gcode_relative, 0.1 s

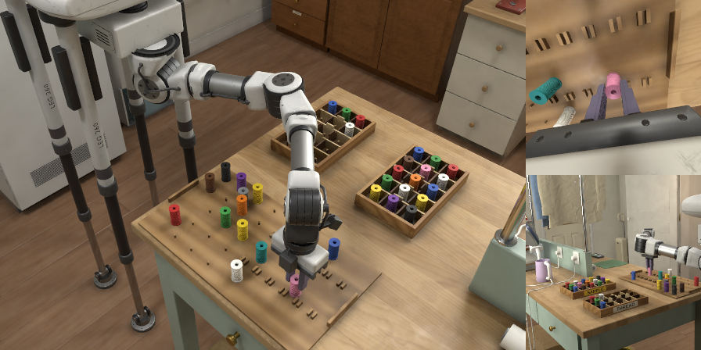R 843 -135 955, 0 -1 -100, 100 1 0, 23. Base. Camera 1236 -663 1874, -50 53 -69, 73 69 1

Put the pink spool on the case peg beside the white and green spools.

G91 G1 X0.0 Y0.0 Z9.0 A0.0 B0.0 C0.0 S0.0
